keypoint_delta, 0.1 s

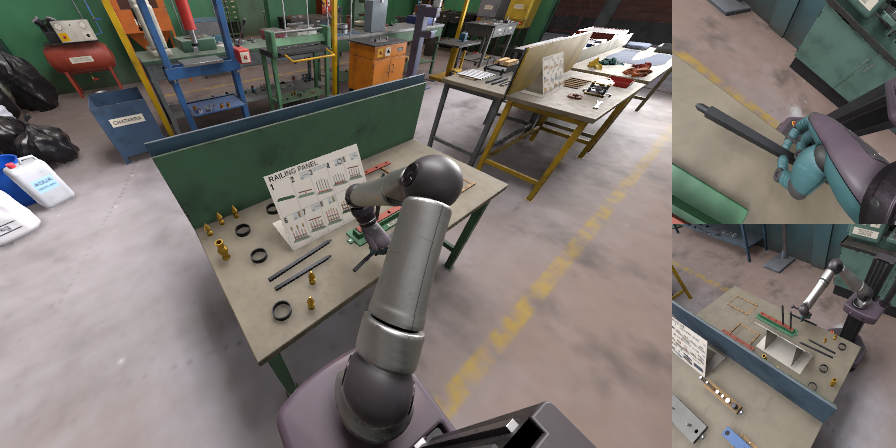R 151 695 560, -2 99 15, 67 12 -74, 0, tips 17 34 107, 19 57 109, 6 40 64, -10 43 56, -22 41 51. Base. Head -31 45. Camera 753, 0 71 71, 100 0 0

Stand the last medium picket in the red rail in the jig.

R525476481494480557498486563t504522485i505478482m500500500r500500500l500500500 B500500500 E500500
